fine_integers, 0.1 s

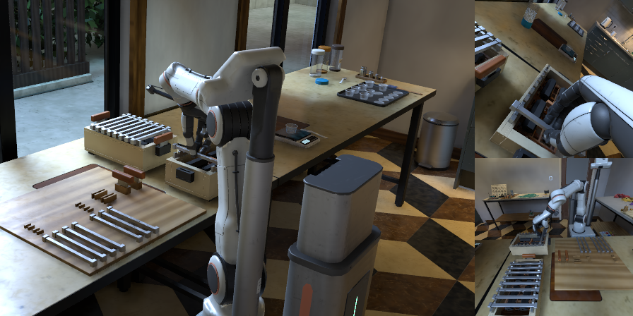R 503 -418 142, -1 0 -100, -2 -100 0, 5, tips 21 54 176, 33 81 177, 8 80 178, -14 61 79, -31 59 72. Base. Camera -575 1061 867, 49 -79 -38, -83 -55 8
50262,-41816,14236,-31377,354,146,488,2085,5435,17606,3343,8061,17744,838,8045,17782,-1430,6105,7948,-3118,5934,7231,0,0,0

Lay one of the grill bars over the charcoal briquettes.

50383,-41856,14198,-31670,152,269,0,2209,6949,17099,3207,7337,17482,796,7263,17450,-1483,6096,7882,-3053,5924,7225,-5,-18,0
